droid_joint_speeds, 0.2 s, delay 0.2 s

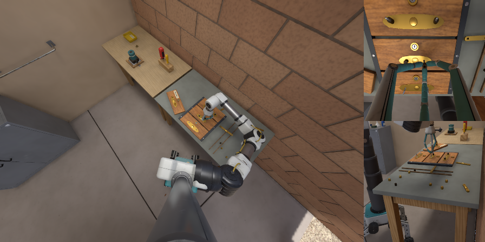R joints 58 37 -66 94 -115 95 26, 500 -113 74, 0 0 -100, -90 -43 0, 8, tips 0 -10 199, 10 6 200, -8 5 199. Torso joints 464. Base. Camera 34 4 1124, 35 8 -93, 21 -98 0

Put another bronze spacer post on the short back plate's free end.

[-0.03, -0.01, -0.02, -0.02, -0.03, -0.04, -0.01, 1.00, 0.000, 0.000, 0.000, 0.000, 0.000, 0.000, 0.000, 0.000, 0.000, 0.000, 0.000, 0.000, 0.00]
